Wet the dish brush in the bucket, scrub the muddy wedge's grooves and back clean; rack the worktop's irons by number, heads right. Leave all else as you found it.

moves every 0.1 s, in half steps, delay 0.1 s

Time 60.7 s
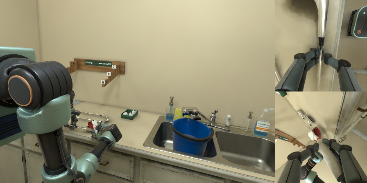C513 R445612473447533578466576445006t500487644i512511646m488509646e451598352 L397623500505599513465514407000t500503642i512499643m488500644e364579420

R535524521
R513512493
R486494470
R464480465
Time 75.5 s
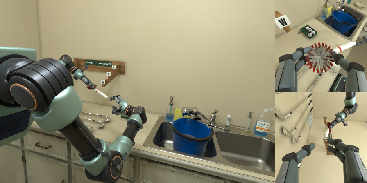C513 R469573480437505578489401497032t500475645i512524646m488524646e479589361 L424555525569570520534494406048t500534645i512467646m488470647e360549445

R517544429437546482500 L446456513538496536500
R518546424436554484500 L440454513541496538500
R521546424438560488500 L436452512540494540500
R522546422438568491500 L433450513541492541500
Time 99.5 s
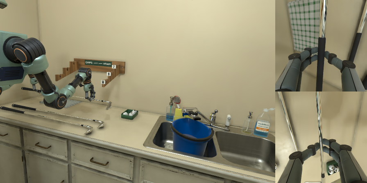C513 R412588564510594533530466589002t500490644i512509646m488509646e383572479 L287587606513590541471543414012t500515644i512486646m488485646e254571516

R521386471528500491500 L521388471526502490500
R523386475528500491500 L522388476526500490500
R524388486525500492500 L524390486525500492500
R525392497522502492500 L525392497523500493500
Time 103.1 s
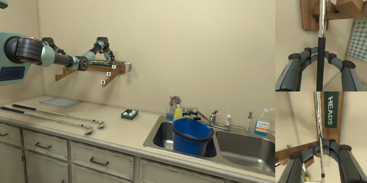C513 R444519617523571567523429567002t500490644i512509646m488509646e405518513 L318519658525564572479576439012t500515645i512486646m488486646e284525552

R495526493 L495528493
R497526495 L497526495
R498522496 L498524496
R498518496 L500518497
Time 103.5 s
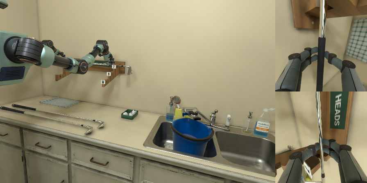C513 R443525617523571567523429567002t500490644i512509646m488509645e405523512 L317525658525564572479577439012t500515645i512486646m488486646e284530550

R500510497 L500510497
hold
hold
hold
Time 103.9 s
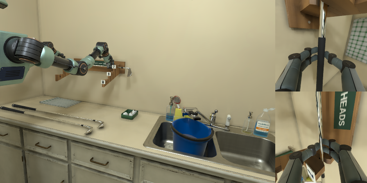C513 R443528617523570567523429567002t500490644i512509646m488509645e405524511 L317527658525564573479577439012t500514644i512486646m488485646e283531550

R498494493t500511494i500490495m500491496 L497498495t500482492i500514495m500514494
R498494490t500502499i500498499m500499500 L496498492t500494498i500505499m500505499
R496498492t500496501i500505501m500504501 Lt500501500i500499500m500499500
Rt500485503i500515502m500514502 L498500496t500502500i500498500m500498500
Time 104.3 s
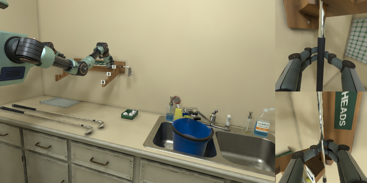C513 R443528617523570567523429567000t500497641i512503644m488504644e405525511 L318528658525564572479577439011t500514644i512486646m488486646e283532550

R498500493t500481503i500517502m500517502 L498502496t500503500i500497500m500497500
Rt500481503i500517502m500517502 Lt500504500i500496500m500497500
R498502496t500489501i500510501m500510501 Lt500511501i500488500m500489500
Rt500495501 Lt500511501i500487499m500488500
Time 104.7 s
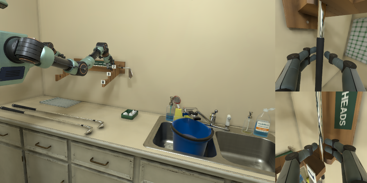C513 R443528617523570567522429567022t500479645i512519646m488519646e405525511 L317528658525564572479576439019t500517644i512482647m488481646e283532550

Li500492500m500491500
Lm500497500
R498498496 Lt500502500
Li500501500
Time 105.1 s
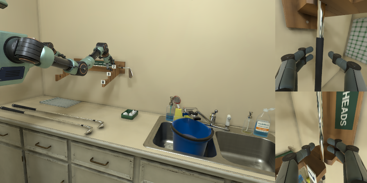C513 R443529617523571567523429567032t500474646i512524646m488524646e405525511 L317529658525565572479576439039t500528645i512471647m488471646e283532550

hold
L500496497
hold
hold
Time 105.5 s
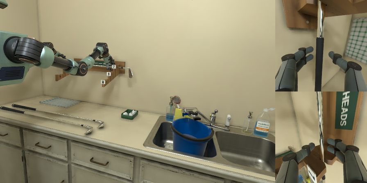C513 R443529617523571567523429567032t500474646i512524646m488524646e405525511 L317528658525564572479576439040t500529645i512472647m488471646e283532550

hold
R498490490 L498490490
R495482483 L494482482
R489472473 L487474469
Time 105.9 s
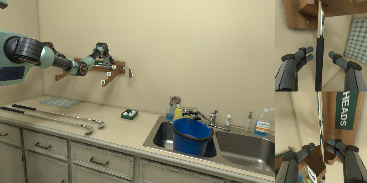C513 R443529617523571567523429567032t500474646i512524646m488524646e405525511 L318528658525565572479576439040t500529645i512472647m488471646e283532550

R482468462 L483472455497500500500
R471474450 L475486441494500501500
R460490442500502500500 L471506430492500504500
R451522437497504500500 L465542423486500504500
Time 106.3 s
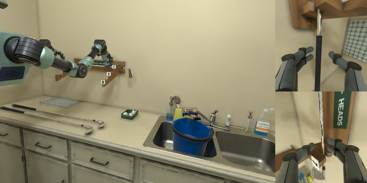C513 R440523610523570567522429567032t500474646i512524646m488524646e404529510 L314523650525565571479576438040t500529645i512472647m488471646e282536548

R445552435494506501500 L460568419482498506500
R446580436490508502500 L458590419477498507500
R452594438489510504500 L461596422477500507500
R461606440488510506500 L462602423475500508500
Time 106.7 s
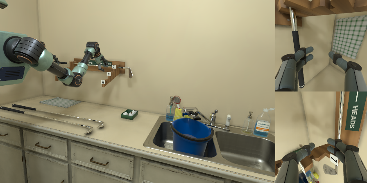C513 R430532597525572564525431568032t500474646i512524646m488524646e397545505 L307536634521574564477568430040t500529645i512472647m488472646e277548542

R467606442485508506500 L462604426475500508500
R473608445482508506500 L466604428474500507500
R475610441481508508500 L466606428472498509500
R480608442480506509500 L466602431474500510500
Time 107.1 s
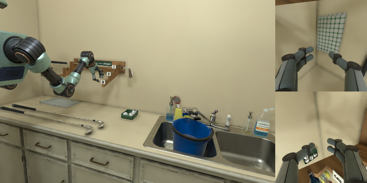C513 R423554585526579555532439572032t500474646i512524646m488524646e388559495 L299557618517585551474553420040t500529645i512472647m488472646e269560532

R487608440477502510500 L464604430475500508500
R495604439473500511500 L464604430475500508500
R503606433469496513500 L466608428475498508500
R508598429470494514500 L466604431477500510500
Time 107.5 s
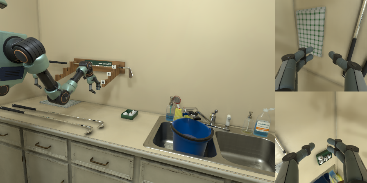C513 R419577573522589541538454580032t500474646i512524646m488524646e385567485 L292579604512593535471537412040t500529645i512472647m488472646e262569521

R512596422470492514500 L467602432478500508500
R514590416473490514500 L467600432477500507500
R512586409477490512500 L469598434477498507500
R511578411481490510500 L472580446482498506500
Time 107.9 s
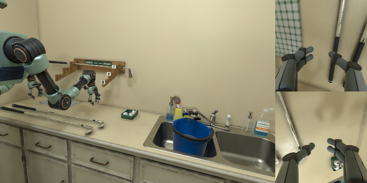C513 R421597557511597522536475590032t500474646i512524646m488524646e392572475 L285601590506598519470520407040t500529645i512472647m488472646e255575510

R508574411482490509500 L478562457486500504500
R507556428486492504500 L487534474492500504500
R503542446490494502500 L493516487496500502500
R502526466495496503500 L497506495
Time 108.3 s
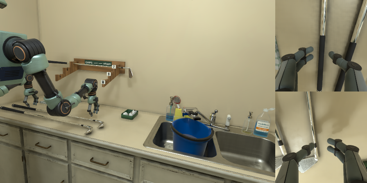C513 R423612540504599511531488594032t500474646i512524646m488524646e397576461 L280615581503600509470509405040t500529645i512472647m488472646e253577503

R501512483
hold
hold
hold
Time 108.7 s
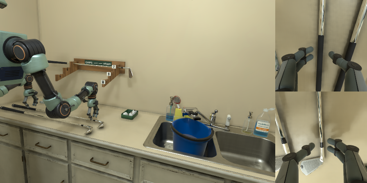C513 R423616536502600509530491595032t500474646i512524646m488524646e398577457 L280616581503600508470509405040t500529645i512472647m488472646e252577503

hold
hold
L500498500
hold
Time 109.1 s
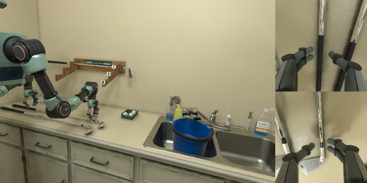C513 R423616536502600509530491595032t500474646i512524646m488524646e398577457 L280616581503600508470509405040t500529645i512472647m488472646e252577503

hold
hold
R500508500497500500500t500505500i500495500m500496500 L500510503497500500500t500495500i500505500m500505500
R500520503493500502500 L502520507493500502500
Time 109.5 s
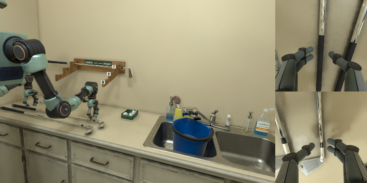C513 R423616536502600509530491595032t500474646i512524646m488524646e398577457 L280616581503600508470509405040t500529645i512472647m488472646e252577503

R502530504490500502500t500505500m500496500 L504530508490500502500i500505500m500505500
R502532504489500504500t500505500i500495500m500496500 L503530505490500502500t500495500i500505500m500505500
R500526500490500502500t500505500i500495500m500496500 L502526501492502504500t500495500i500505500m500505500
R498514499t500505500m500496500 L501514498i500505500m500505500
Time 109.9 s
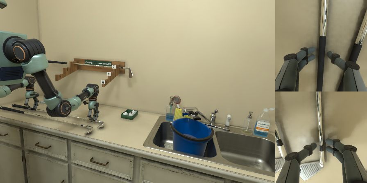C513 R424622537500600503530497595022t500480646i512519646m488519646e397576461 L281621582501600502470502405029t500523645i512477647m488477646e256576506

Rt500505500i500495500m500496500 L500504497497500500500t500495500i500505500m500505500
Rt500505500i500495500m500496500 Lt500501500i500505500m500505500
Rt500505500m500496500 Lt500501500i500505500m500505500
Rt500505500i500495500m500496500 Lt500502500i500505500m500505500
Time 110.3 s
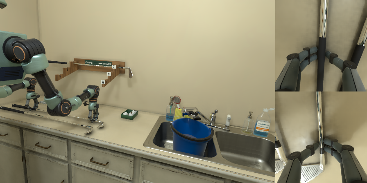C513 R423623536500600500530500595011t500486646i512513647m488515646e397576462 L281623582500600499469500405019t500519645i512483647m488483646e257576507

Rt500505500i500495500m500496500 Li500505500m500505500
R501500498t500501500i500498500m500496500 Li500506500m500505500
Ri500500499m500495500 Li500506500m500505500
Rt500507497i500495498m500497499 Lt500495499i500503499m500503499
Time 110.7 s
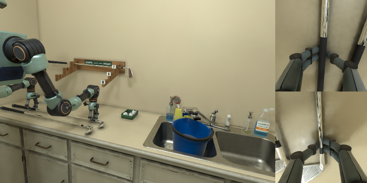C513 R423623537500600500530500595005t500489646i512511647m488511647e397576462 L281623582500600500470500405016t500521646i512488647m488487647e257576507

Rt500516492i500487494m500490495 Lt500484494i500510495m500509495
R501496498t500525486i500480491m500484491 L500496497502500501500t500475489i500516492m500516492
R501488498503500500500t500526485i500479490m500482490 L500488497503500500500t500474487i500519490m500518491
R501472498507500498500t500518489m500486493 L500474497507500498500i500519490m500519491
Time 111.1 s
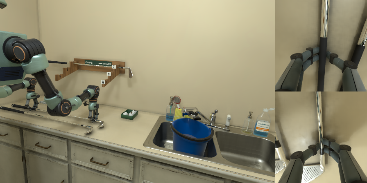C513 R423624536500600500530500595000t500497642i512505645m488506644e397576462 L281623582500600500470500405011t500518645i512490646m488489646e257576507

R500456497511500496500 L500458497511500496500i500519491
R504436498518500494500 L504440498517500495500t500478490
R513422500521502494500t500516490 L513424500521500494500i500510496m500510496
R523406503525502492500 L523410503525500492500t500513507i500494505m500494505
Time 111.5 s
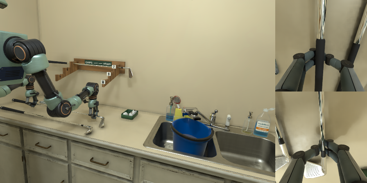C513 R424616537502600507530492595000t500499641i512503644m488504643e398577459 L281616583502600507470507405000t500505639i512500642m488500642e255577505

R531396507526500490500 L531402507526500490500i500496505m500496505
R533392507528500491500 L534398509527500489500t500506503i500496502m500496502
R535390508528500491500 L535394511529500490500t500490496i500506497m500506497
R534390509529500490500 L534396512529500490500t500478489i500514492m500514492
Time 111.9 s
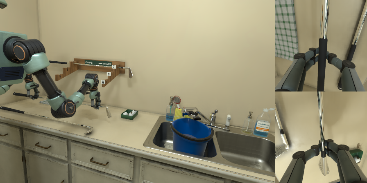C513 R430596539509596525529473592000t500500641i512503644m488504643e408574454 L287597585509596525471527408002t500515645i512496646m488496646e255577504

R532390511529500490500 L534396512528500491500t500479489i500515491m500515491
R534388512529500490500m500487494 L534394515528502491500t500483491i500514493m500513493
R534390515528500491500 L533394516528502491500
R532396518525500492500 L532398521526500490500t500506503i500496502m500496502
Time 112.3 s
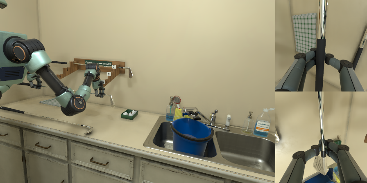C513 R437574542515588544527453584000t500500641i512503644m488504644e423567450 L295575588515589544473546416000t500505641i512501643m488500643e262576508

R531392525525500492500 L533396526525500492500t500497499i500503498m500503499
R530398532523500493500 L531402535522500492500t500504502i500498501m500497502
R530402542519500495500 L530404545518500494500t500493497i500507497m500505498
R530408555517500495500 L529408560517500495500t500484492i500513494m500512494
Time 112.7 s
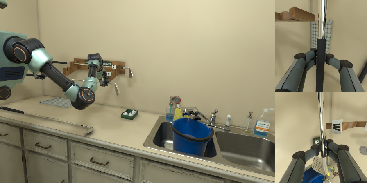C513 R444554547520579558524439575000t500500641i512503644m488503644e434557451 L302555594520579558476561425000t500507642i512499644m488499644e273572515

R529420570514500496500 L527418571513500497500t500482490i500515492m500515492
R527434581 L527432581510500498500t500483490i500515492
R525442590507502498500 L526442591507500498500t500483490
R522456593 L526456595m500513493
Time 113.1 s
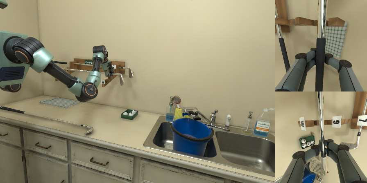C513 R452537562521573565523432569000t500500641i512503644m488503644e431552470 L309538609522573565477568431000t500504642i512501644m488501644e282561529

R524468597504500498500 L526466598504500498500
R522482585503500497500 L525482587
R519490569 L520492570
R513494547 L512496549
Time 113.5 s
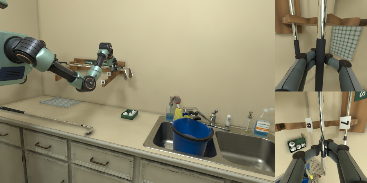C513 R457531582522572566523430568000t500500641i512503644m488503644e424545489 L315531629522572566477570432000t500504642i512501644m488501644e285548540

R507496523 L505498525
R501496506 L499500507503502500500
hold
hold
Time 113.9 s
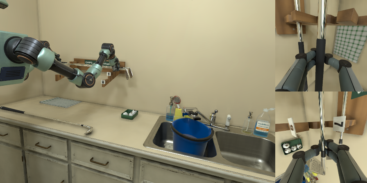C513 R459531589522571567522430568000t500500641i512503644m488503644e421541494 L317531636522571566477570432000t500504642i512501644m488501644e285544542

L497498497501500498500
hold
hold
hold
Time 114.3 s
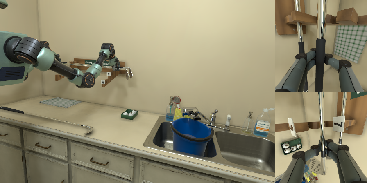C513 R459531589523571567522429567000t500500641i512503644m488503644e421541494 L317531636523571567477571433000t500504642i512501644m488501644e285545542

hold
R495494493 L495496493
R494494495
hold
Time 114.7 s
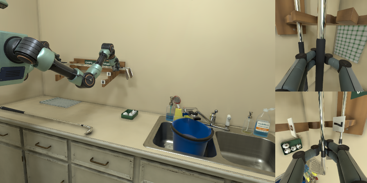C513 R459531589523571567522429567000t500500641i512503644m488503644e421541494 L317531636523571567477571433000t500504642i512501644m488501644e285545542

R495494496
hold
R498496496 L497498497
R497504497 L499506502
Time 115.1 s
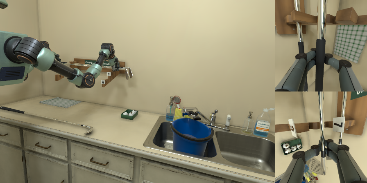C513 R459531589523571567522429567000t500500641i512503644m488503644e421541494 L317531636523571567477571433000t500504642i512501644m488501644e285545542

R497514497 L499518507
R497526497 L499530507
R497532497 L499536507
R497534497 L499540502
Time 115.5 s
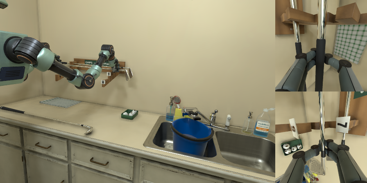C513 R459535589523571567522430567000t500500641i512503644m488503644e421543493 L317535638523571567477571433000t500504642i512501644m488501644e284546541

R497532497 L498538499
R498528496 L498532496
R497522495 L498526496
R498510496 L497514497
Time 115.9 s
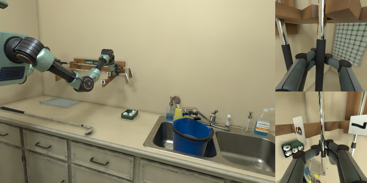C513 R459542589523571567522430567000t500499641i512503644m488503644e420547490 L317543638523571567477571433000t500504642i512501644m488501644e284550539

Lm500514492
R497496497
hold
R495496496t500510494i500490496m500492496 Lt500484491m500513493
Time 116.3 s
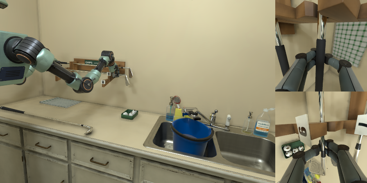C513 R459544589523571567522429567000t500500641i512503644m488503644e420548489 L317545638523571567477571433000t500504642i512501644m488501644e283551538

R497498497t500499500i500499500m500500501 L497498497t500493496i500504497m500503497
Rt500489503i500508502m500508502 L497500497t500511502i500485502m500485502
R497500497t500481503i500516501m500517502 L497502497t500521504i500474503m500474503
R497502497t500480503i500516501 Lt500522504i500477503m500478503
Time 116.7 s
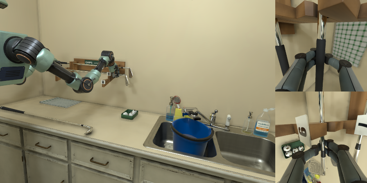C513 R459544589523571567522429567000t500496642i512504645m488505645e420548489 L317545638523571567477571433000t500505642i512499644m488498644e283551538

R498504496t500485502i500515501m500514501 L498502496t500518502i500481501m500481501
Li500490500
R500500497t500496500 Lt500504500
Rm500502500 L498498499m500498500
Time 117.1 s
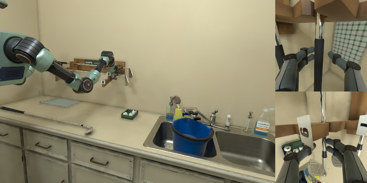C513 R459545589523571567522429567028t500477646i512522646m488522646e419548489 L317546638523571567477571433036t500528645i512474647m488474646e283552538

hold
R497496497
hold
hold
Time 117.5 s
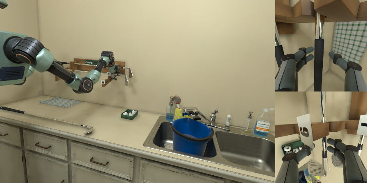C513 R459545589523571567522429567032t500475645i512523646m488524647e419548489 L317546638523571567477571433040t500529645i512472647m488472646e283552538

hold
hold
hold
R496490492 L498490493
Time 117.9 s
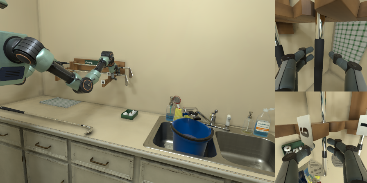C513 R459545589523571567522429567032t500475645i512523646m488524647e419548489 L317546638523571567477571433040t500529645i512472647m488472646e283552538

R494482485 L494482485
R490470471 L489470473
R488464457500502503500 L483464461
R486470437498502506500 L475464441
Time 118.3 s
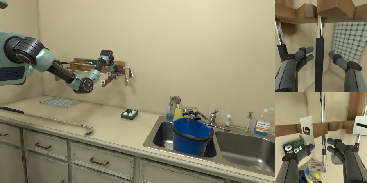C513 R458542586523571567522429567032t500475645i512523646m488524647e420549488 L316543636523571567477571433040t500529645i512472647m488472646e283552537

R483488422492502509500 L465476425497500500500
R482520411486502514500 L454500411494500501500
R479550408482502519500 L446526405492500501500
R476578416478502521500 L445550406487500503500
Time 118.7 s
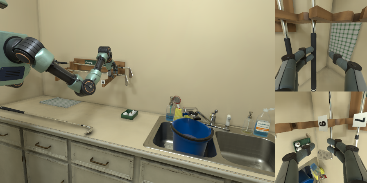C513 R455540572519575563528434570032t500475645i512524646m488524647e426551479 L310539622523571566477570432040t500529645i512472647m488472646e279557534

R473596422474502520500 L444568411483500505500
R476604429472502519500 L446580417479500506500
R476608431472502516500 L447590423477500510500
R471602430473502511500 L450592428477500510500
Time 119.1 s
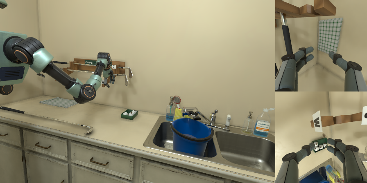C513 R450559556509586549537451579032t500475645i512524646m488524647e430556465 L299552604521578559476562426040t500529645i512472647m488472646e266568523

R463598431474500507500 L451596430475502508500
R450598428475498505500 L451600430474500510500
R439592430477496502500 L453598431474500510500
R432586432480494499500 L453598434474500510500
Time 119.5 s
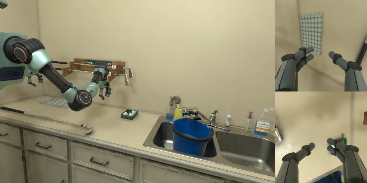C513 R443580541504594533539468586032t500475645i512524646m488524647e426563454 L289572589515588545472547417040t500529645i512472647m488472646e252574511

R426584429481492498500 L452600432474502510500
R420580430483494499500 L453600434474500510500
R417578430483496499500 L453600434472500509500
R421572436484496500500 L456594436475500508500
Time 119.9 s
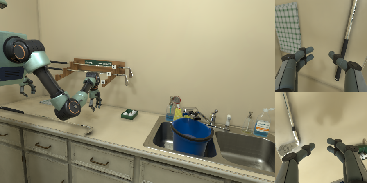C513 R428598527504598520535480591032t500475645i512524646m488524647e414573443 L280592575509596528469530410040t500529645i512472647m488472646e240576498

R422568437486496501500 L458590440477500507500
R438556447489498501500 L465574451481500505500
R450544457492498501500 L473556460485500503500
R470526473494498501500 L485532475
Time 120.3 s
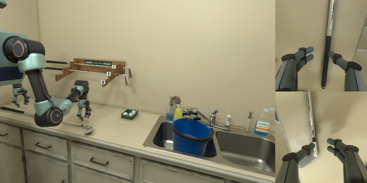C513 R413612515503599511533489594032t500475645i512524646m488524647e395580435 L272611563504599512468513406040t500529645i512472647m488472646e233575489

R486512489 L493514487496500502500
R495504496 L498504496
L501500498
hold
